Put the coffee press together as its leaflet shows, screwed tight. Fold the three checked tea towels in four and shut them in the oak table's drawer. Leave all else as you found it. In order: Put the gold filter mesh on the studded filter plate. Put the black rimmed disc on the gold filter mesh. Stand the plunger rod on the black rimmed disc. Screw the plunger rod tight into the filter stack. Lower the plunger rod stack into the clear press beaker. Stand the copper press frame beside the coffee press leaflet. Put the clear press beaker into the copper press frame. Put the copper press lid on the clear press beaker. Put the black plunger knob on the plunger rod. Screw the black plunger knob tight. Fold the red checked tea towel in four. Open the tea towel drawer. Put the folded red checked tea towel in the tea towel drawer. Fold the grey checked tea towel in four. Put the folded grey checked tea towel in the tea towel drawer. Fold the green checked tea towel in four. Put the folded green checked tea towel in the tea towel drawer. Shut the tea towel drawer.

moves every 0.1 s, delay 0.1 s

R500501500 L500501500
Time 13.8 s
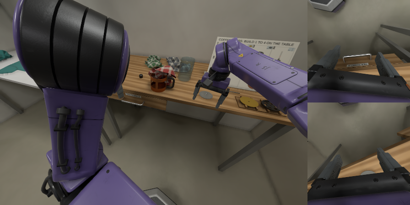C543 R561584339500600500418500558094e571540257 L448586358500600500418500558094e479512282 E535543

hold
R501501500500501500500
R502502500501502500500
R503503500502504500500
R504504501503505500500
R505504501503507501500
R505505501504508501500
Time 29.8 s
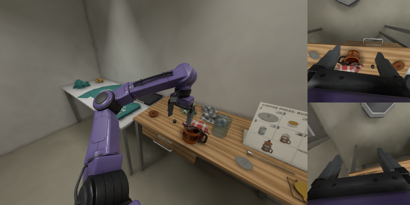C528 R612578220500600500429500570094e594553143 L531581352500600500430500571094e452554344 E555528

hold
hold
hold
hold
B503500495
B510500483
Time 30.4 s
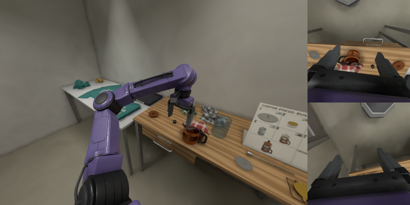C528 R612579220500600500429500570094e594553143 L531581352500600500430500571094e452554345 E555528

B520499467
R503502500 L504502500 B529499451
B536498439
R503502499500501500500 B541497430
L502500499 B544497424
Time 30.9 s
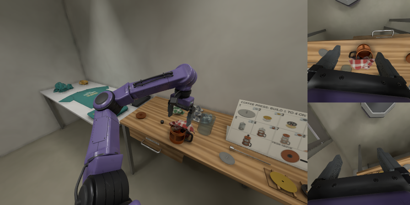C528 R612579219500600500429500570094e594553143 L531581352500600500430500571094e453554344 E555528

L501500499 B545497424
R500501499 B544497427
B541497431
B535498441
B527499455
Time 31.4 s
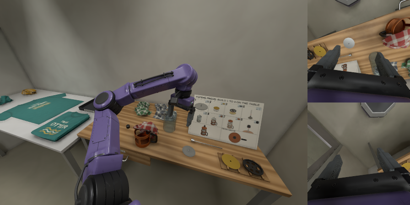C528 R612579219500600500430501571094e593553142 L531581352500600500430500571094e452554344 E555528

B518499471
L495499499 B509499486
R497499501 L495500500 B504500501
B505500515
B509500528
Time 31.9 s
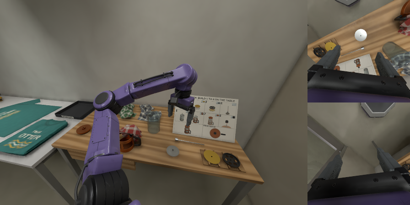C528 R612579219500600500430500571094e593553143 L531581352500600500430500571094e452554345 E555528

R501502503500499501500 L500502502 B514500540
B518500552
L500501502500499500500 B521501562
L499501501 B524501571
R499500501 B527502577
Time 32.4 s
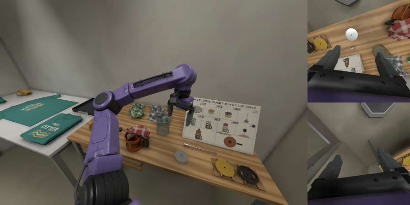C528 R611579220500600500429500570094e594553143 L531581353500600500429500571094e451554345 E555528

B529502581
L500502501 B530502586
B530502586
B530502587
B529502585
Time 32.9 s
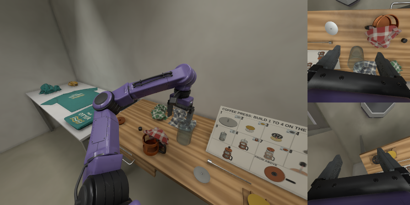C528 R612579220499600500429500570094e594552143 L530581353500600500429500570094e451554344 E555528

B528502580
B525502573
B522502565
L500500499 B519501555
B516501543
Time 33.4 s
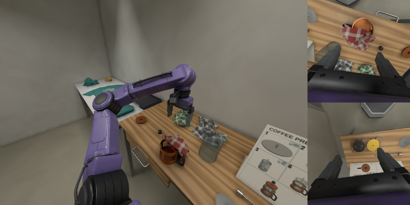C528 R612579220499600500429500570094e594552143 L530581353500600500429500570094e451554344 E555528

B512501531
R500501498 B507501520
L501500498
R499500497
hold
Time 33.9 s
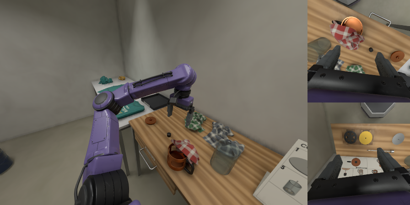C528 R612579220500600500429500570094e594552143 L531581352500600500429500570094e451554344 E555528

R500501499
hold
hold
hold
hold
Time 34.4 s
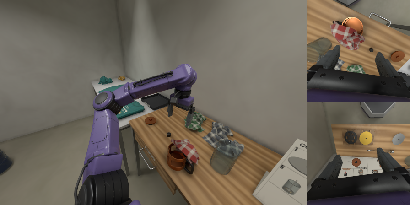C528 R612579220500600500429500570094e594552143 L531581352500600500429500570094e452554344 E555528

B500500500 E497501
E479507
E448516
E412527
E381536
